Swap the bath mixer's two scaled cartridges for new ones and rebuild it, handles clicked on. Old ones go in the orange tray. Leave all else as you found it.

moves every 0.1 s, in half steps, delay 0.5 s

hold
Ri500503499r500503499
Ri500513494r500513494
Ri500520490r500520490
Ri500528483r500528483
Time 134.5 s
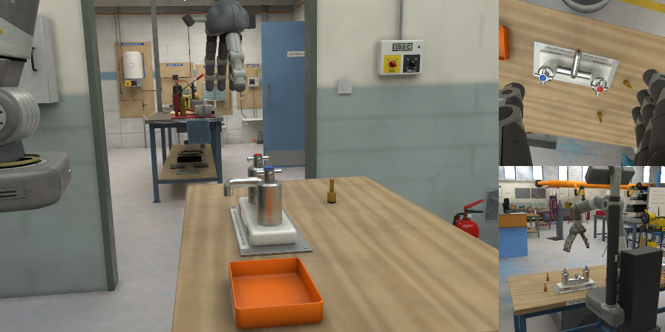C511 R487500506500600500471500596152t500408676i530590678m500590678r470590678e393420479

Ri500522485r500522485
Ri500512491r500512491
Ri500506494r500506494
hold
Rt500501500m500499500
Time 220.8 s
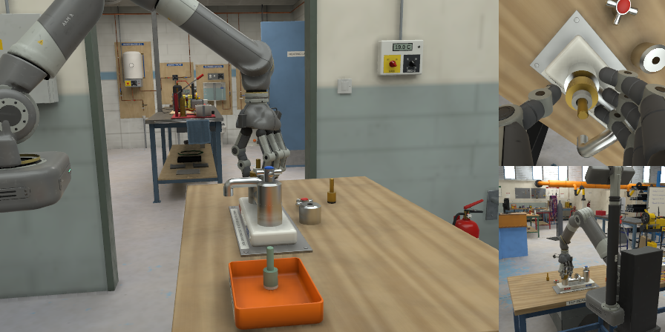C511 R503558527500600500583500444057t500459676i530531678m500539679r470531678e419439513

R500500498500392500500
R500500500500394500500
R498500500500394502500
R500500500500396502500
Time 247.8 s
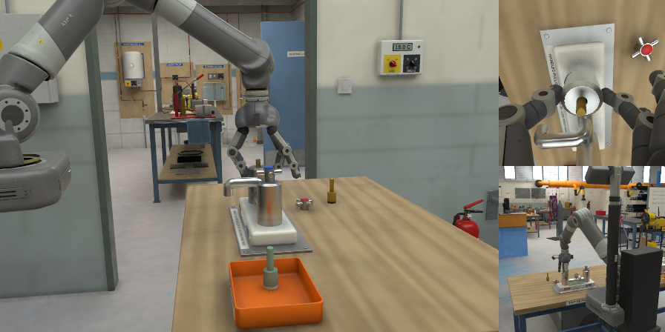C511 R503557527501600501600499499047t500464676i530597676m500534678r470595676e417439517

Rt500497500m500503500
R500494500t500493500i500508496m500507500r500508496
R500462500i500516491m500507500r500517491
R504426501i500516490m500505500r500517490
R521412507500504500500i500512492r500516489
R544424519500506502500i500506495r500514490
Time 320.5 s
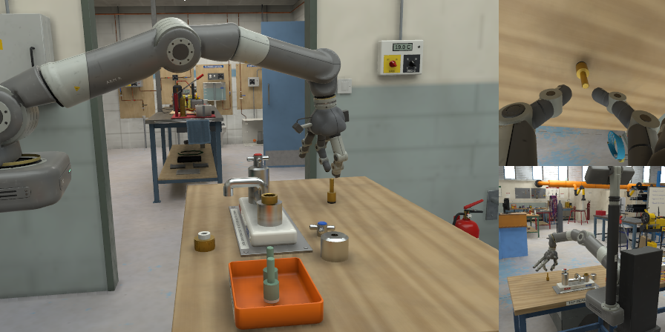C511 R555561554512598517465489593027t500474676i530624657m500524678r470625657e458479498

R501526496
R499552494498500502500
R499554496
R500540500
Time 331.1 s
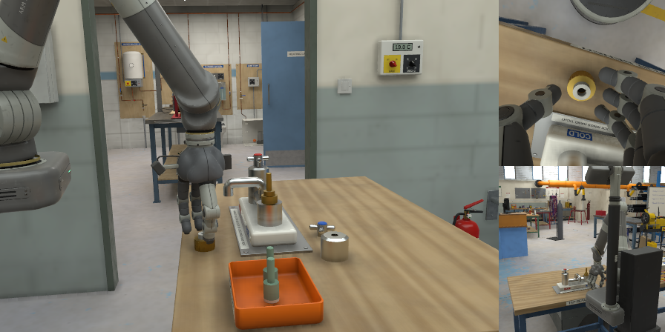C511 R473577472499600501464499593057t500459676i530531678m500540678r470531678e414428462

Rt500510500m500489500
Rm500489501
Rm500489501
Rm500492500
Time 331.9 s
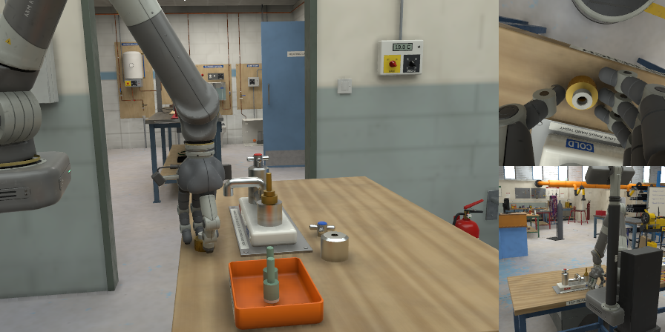C511 R473581472500600500464500593042t500466676i530531678m500532678r470531678e418430462

Rt500513497m500481495
R500502500t500514495m500481494
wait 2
R500482500500498500500
R504460501500494500500
R516438504500482500500
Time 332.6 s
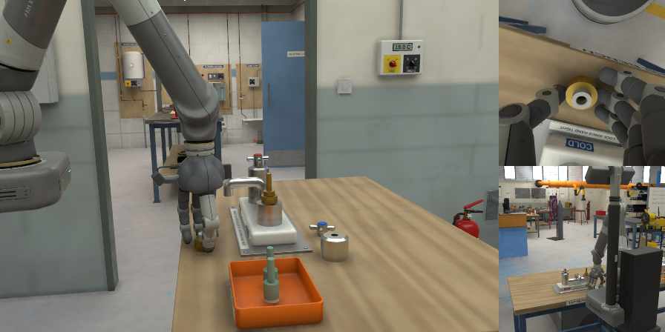C511 R473581472500600500464500593038t500468677i530531678m500529680r470531678e418430462

R529422510500470500500
R541418512500464500500
R549420514500460502500
R556424517500458502500
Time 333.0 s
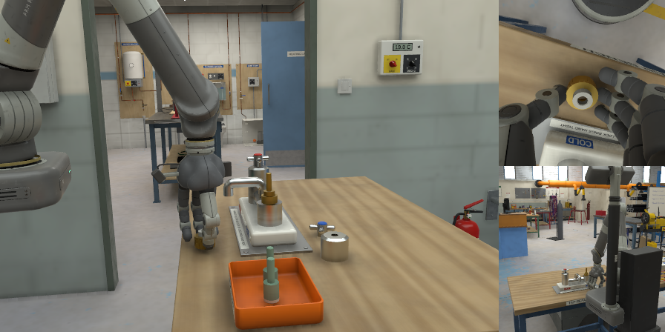C511 R473578472500600500463500593038t500469676i530531678m500530680r470531678e417430462

R560428519500458500500
R564430520500456500500
R566434520500454500500
R570444521500450500500
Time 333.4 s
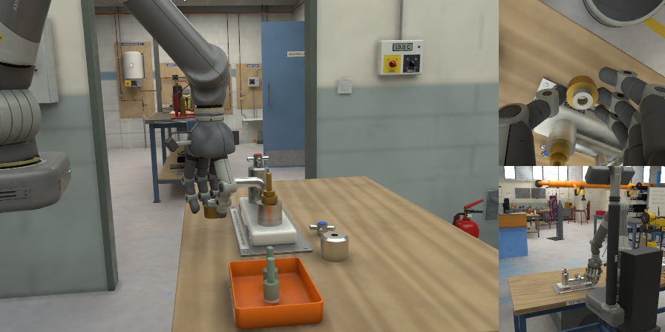C511 R480561474501600500442500582038t500469676i530531678m500530680r470531678e409425463

R570458521500448500500
R556490517500452500500
R539514512500460498500e540526476
R519516507500478498500
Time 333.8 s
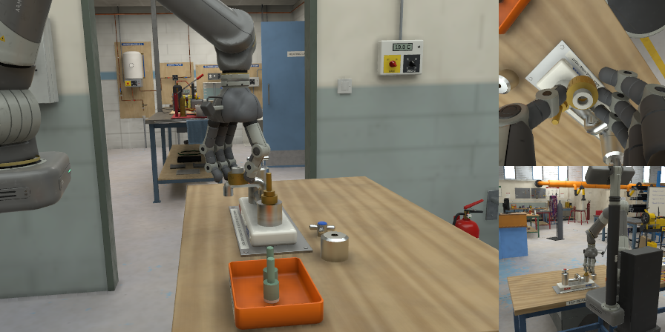C511 R494545478500600500418500557038t500469676i530531678m500530680r470531678e409426463

hold
hold
hold
hold
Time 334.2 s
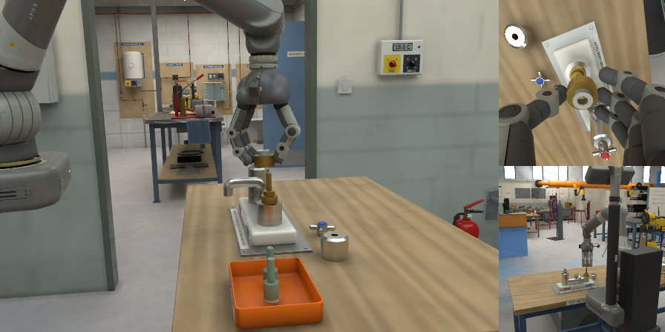C511 R506539482499600500404499527038t500469676i530531678m500530680r470531678e418431460

hold
R498500500
hold
R500500498
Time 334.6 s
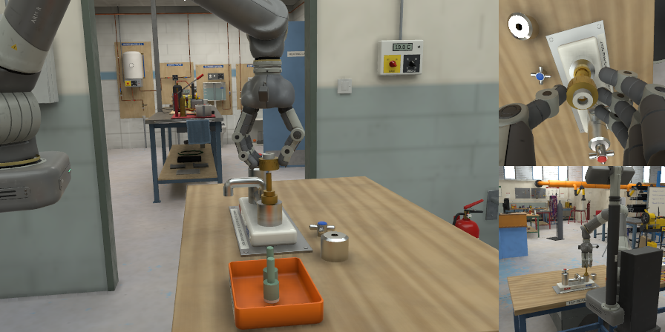C511 R509541483500600500401500517038t500469676i530531678m500530680r470531678e421433458

hold
R500500500
hold
R500506500
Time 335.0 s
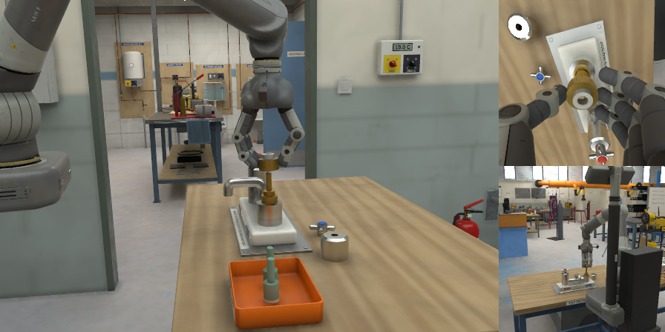C511 R509541483500600500401500517038t500469676i530531678m500530680r470531678e421433458

R500520498500500502500
R498530498501500504500
R500532500
R500526500
R500518500
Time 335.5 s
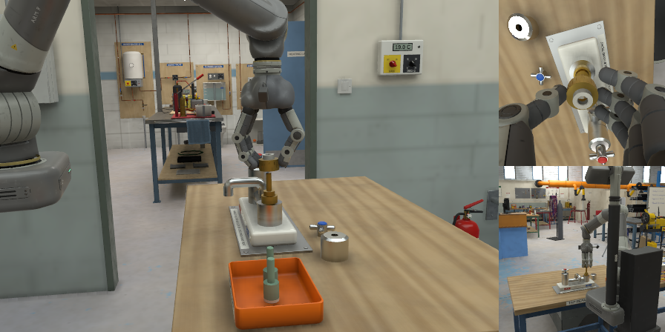C511 R509541483500600500401500517038t500469676i530531678m500530680r470531678e421433458

R498516500
R498516500
R500516500
R500518502
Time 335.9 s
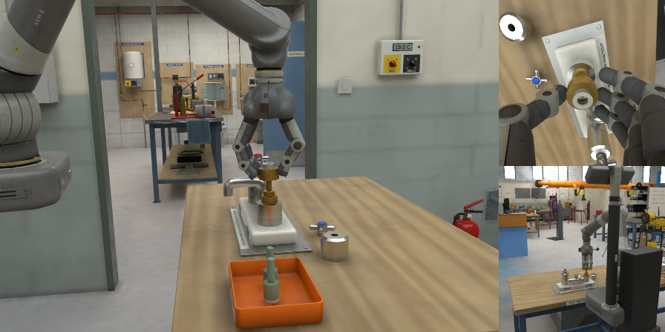C511 R509547482498600500402498517038t500469676i530531678m500530680r470531678e424435457

R500516502
R502514502
R500510500
R500510500
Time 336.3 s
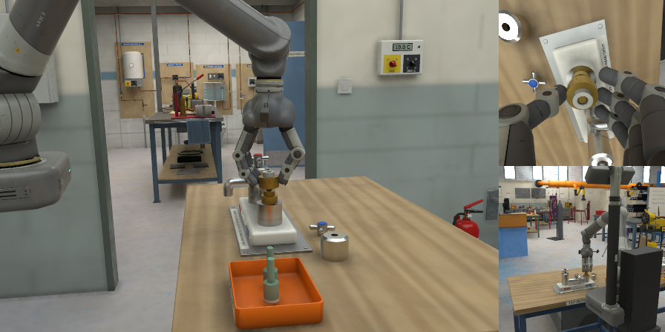C511 R509551482498600500401498517038t500469676i530531678m500530680r470531678e426436456

R500510500
R500508500498498498500
R500504500499498496500
hold
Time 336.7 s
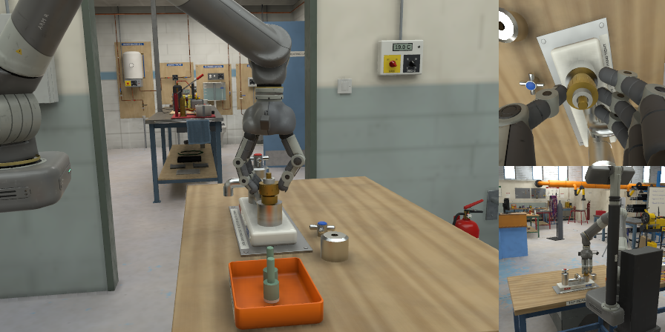C511 R509555483498600500401498517038t500469676i530531678m500530680r470531678e428438456

hold
R500502500500544500500
R500502500500588500500
R500504500500602500500
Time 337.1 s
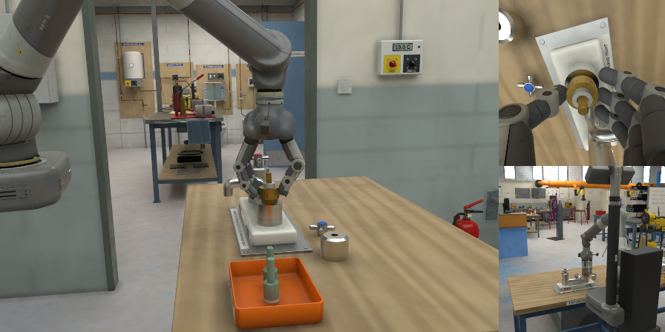C511 R509557483499600500401499517038t500469676i530531678m500530679r470531678e428438456

R500502500500602498500
R500502500498604498500
R500504500498604500500
R500502500500602500500
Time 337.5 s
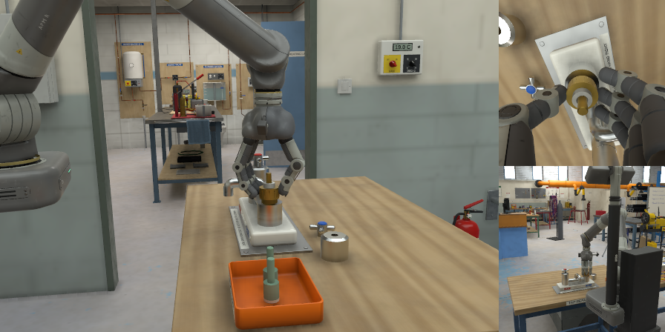C511 R509557483500600500405500530038t500469676i530531678m500530679r470531678e428437457

R500502500500602500500
R500502500500602500500
R500502502498602500500
R500502502498602500500
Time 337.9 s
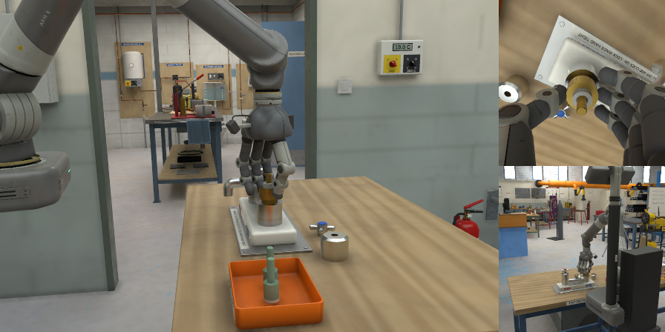C511 R509557483500600500455500589038t500469676i530531678m500530679r470531678e427436463

R500502500500602500500t500501500m500493498
R500502500500602500500t500502500m500489497
R500502500500604502500t500503500m500485496
R500504502500606502500t500506500m500482495
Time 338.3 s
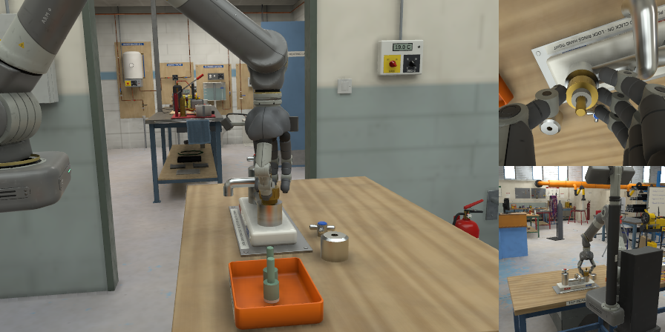C511 R509557483500600501532499595038t500468676i530531678m500529679r470531678e426435469

R500504502500608500500t500508499m500482494
R498502502500608500500t500511498m500482494
R498504502500608500500
R498504502500606500500
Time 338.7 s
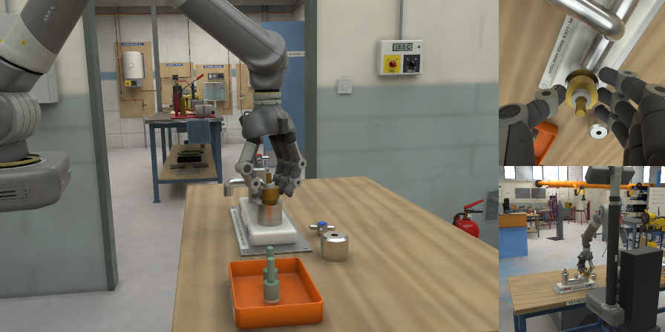C511 R509557483501600500590499544039t500467676i530531678m500530679r470531678e426434475

R498502502500606500500
R500504502500608500500
R500504502500608500500
R500502502500606500500
